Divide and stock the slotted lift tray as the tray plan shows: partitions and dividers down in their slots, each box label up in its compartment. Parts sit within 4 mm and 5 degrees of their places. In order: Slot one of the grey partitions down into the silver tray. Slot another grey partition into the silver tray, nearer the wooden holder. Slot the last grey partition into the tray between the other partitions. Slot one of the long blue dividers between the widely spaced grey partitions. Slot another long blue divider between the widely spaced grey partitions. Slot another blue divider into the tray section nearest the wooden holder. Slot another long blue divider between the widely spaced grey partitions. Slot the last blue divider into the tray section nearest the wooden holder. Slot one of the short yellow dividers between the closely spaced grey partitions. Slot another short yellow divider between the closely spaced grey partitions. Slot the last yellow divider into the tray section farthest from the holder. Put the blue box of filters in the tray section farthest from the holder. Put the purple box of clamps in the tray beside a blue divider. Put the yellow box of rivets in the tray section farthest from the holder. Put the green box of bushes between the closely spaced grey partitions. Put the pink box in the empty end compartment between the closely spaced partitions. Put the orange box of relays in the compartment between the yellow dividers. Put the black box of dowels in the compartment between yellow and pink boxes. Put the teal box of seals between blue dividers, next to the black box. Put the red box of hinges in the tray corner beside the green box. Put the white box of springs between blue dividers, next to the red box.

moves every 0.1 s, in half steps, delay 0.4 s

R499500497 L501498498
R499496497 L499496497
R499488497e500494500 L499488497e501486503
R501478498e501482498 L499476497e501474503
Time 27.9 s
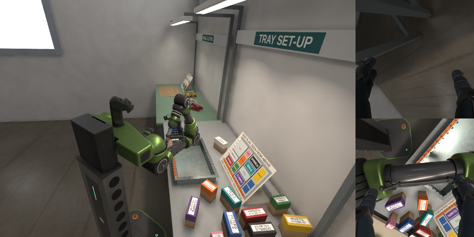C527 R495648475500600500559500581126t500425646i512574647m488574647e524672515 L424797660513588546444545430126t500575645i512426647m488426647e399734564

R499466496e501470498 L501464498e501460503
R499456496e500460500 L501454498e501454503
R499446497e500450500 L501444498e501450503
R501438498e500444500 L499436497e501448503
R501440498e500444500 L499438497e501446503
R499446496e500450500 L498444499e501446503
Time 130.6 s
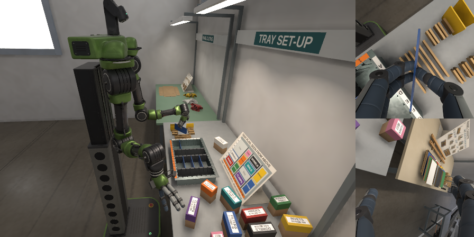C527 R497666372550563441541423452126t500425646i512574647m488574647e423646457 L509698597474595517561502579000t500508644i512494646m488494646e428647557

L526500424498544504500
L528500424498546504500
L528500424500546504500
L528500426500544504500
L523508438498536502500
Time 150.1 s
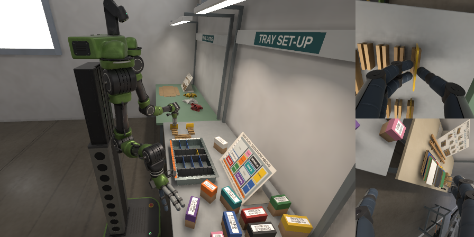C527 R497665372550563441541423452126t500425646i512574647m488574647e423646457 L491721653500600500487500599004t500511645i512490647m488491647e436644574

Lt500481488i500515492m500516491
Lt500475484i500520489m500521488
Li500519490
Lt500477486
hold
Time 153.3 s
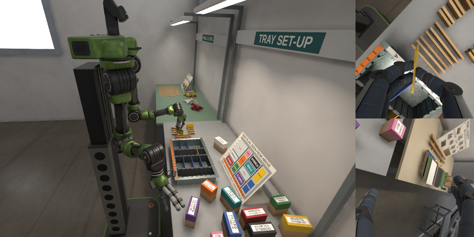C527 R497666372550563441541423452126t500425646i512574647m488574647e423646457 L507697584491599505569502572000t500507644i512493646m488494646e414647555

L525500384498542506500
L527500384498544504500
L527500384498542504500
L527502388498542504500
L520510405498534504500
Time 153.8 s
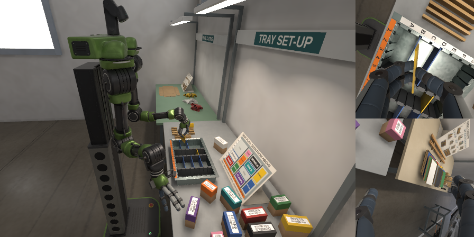C527 R497666372550563441541423452126t500425646i512574647m488574647e423646457 L513697557489599508589506545000t500507644i512493646m488494646e418647556

L516516429498526502500
L507514458498514502500t500478488i500520490m500521489
hold
hold
hold
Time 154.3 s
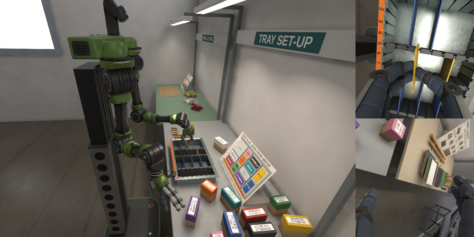C527 R497666372550563441541423452126t500425646i512574647m488574647e423646457 L518699534489599511598509517000t500507644i512493646m488494646e426647553

hold
hold
hold
L500500504
hold
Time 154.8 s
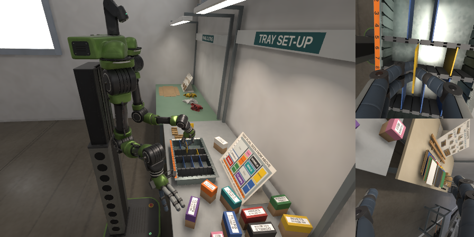C527 R497666372550563441541423452126t500425646i512574647m488574647e423646457 L519700531489599511598510515000t500507644i512493646m488494646e427647553

L498500502
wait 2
L496508500500504500500
L496516500500508502500
L496520502
L496518502498504500500
L495516508486500499500
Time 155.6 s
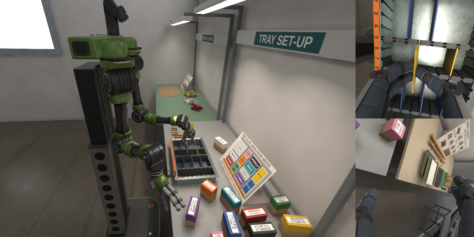C527 R497666372550563441541423452126t500425646i512574647m488574647e423646457 L519700532489599511598510515000t500507644i512493646m488494646e427647553

L495516514476500496500
L497524514478500496500
L497538508
L498550504
L498554502
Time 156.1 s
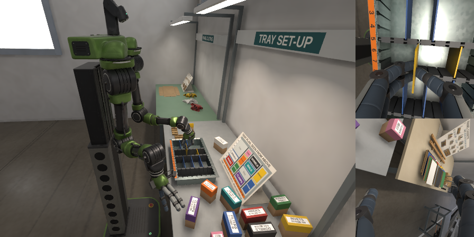C527 R497666372550563441541423452126t500425646i512574647m488574647e423646457 L518705532488599507599511511000t500507644i512493646m488494646e425647554

L498550502
L498544502
L498532502
L498522500t500483491i500515492m500516492
L498510500t500494498i500505498m500506498
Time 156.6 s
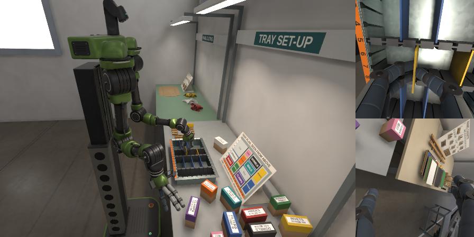C527 R497666372550563441541423452126t500425646i512574647m488574647e423646457 L518715533490599500599510510000t500507644i512493646m488494646e424647554

Lt500501500i500499500m500499500
Lt500502500i500498500m500498500
Lt500503500i500497500m500497500
hold
hold
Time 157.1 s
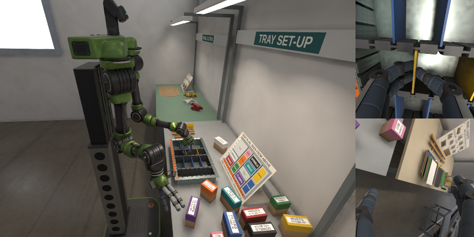C527 R497666372550563441541423452126t500425646i512574647m488574647e423646457 L518721533490599500599510510000t500508645i512492646m488493647e425647554

Li500499500m500498500
Lt500501500i500499500m500498500
Lt500502501i500499500m500498500
Li500499500
Li500499500
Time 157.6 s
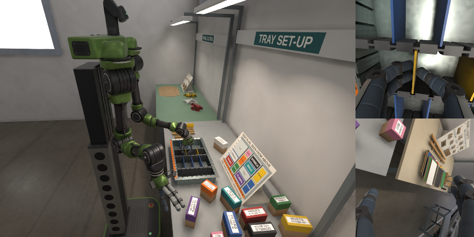C527 R497666372550563441541423452126t500425646i512574647m488574647e423646457 L518721533490599500599510510005t500511645i512489646m488489647e425647554

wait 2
L498462502
L497428508498498500500t500502500i500498500m500498500
L501420532498488498500
L503438560500478498500t500502500
L507466591500468498500
L509486609500460496500
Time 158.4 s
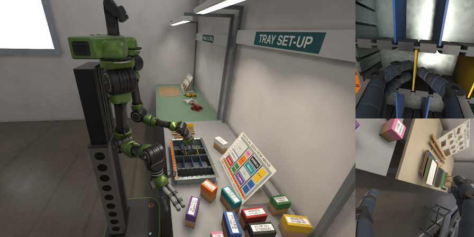C527 R497666372550563441541423452126t500425646i512574647m488574647e423646457 L519715534490600499599510510009t500514646i512488646m488487647e423647554

L511498617500456496500
L511500619502456496500
L510500621502456496500
L510500621502456494500
L510502621502456494500
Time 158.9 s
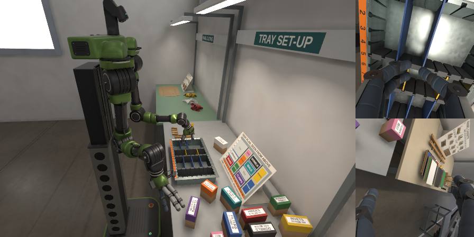C527 R497666372550563441541423452126t500425646i512574647m488574647e423646457 L520707553493600496593508535013t500515646i512486646m488486647e422647555

L510502621502456494500
L513500619502456494500
L512500621502456494500
L511500619502456496500
L510502621502456496500
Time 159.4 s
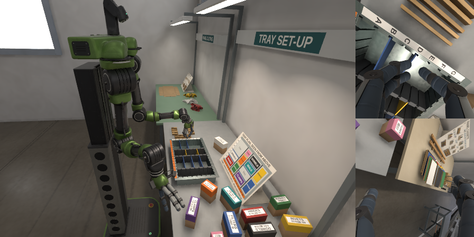C527 R497666372550563441541423452126t500425646i512574647m488574647e423646457 L523708581498600495576505565013t500515646i512486646m488486647e426647557

L511500619502456496500
L511500619502456494500
L511500619502456494500
L511500619502456494500
L511498619502456496500
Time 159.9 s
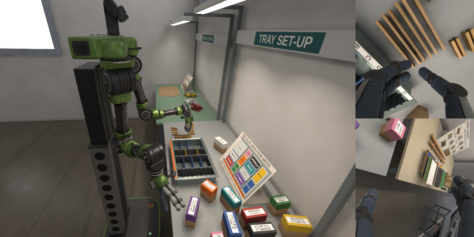C527 R497666372550563441541423452126t500425646i512574647m488574647e423646457 L527708609504600495549502587013t500515646i512486646m488486647e437646563

L511498619500456496500
L511498619500454494500
L511502615502456494500
L508510601502462496500
L507518583502470498500
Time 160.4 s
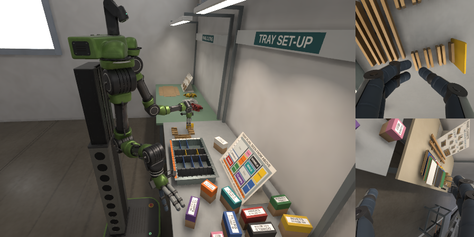C527 R497666372550563441541423452126t500425646i512574647m488574647e423646457 L530708637509600498516501599013t500515646i512486646m488486647e450640575

L502514548502480498500
L500506520
hold
hold
hold
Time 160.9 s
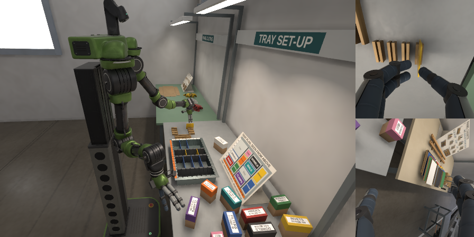C527 R497665372550563441541423452126t500425646i512574647m488574647e423646457 L532711659512599501488500599013t500516646i512486646m488486647e463630589

hold
hold
hold
L500498496
hold
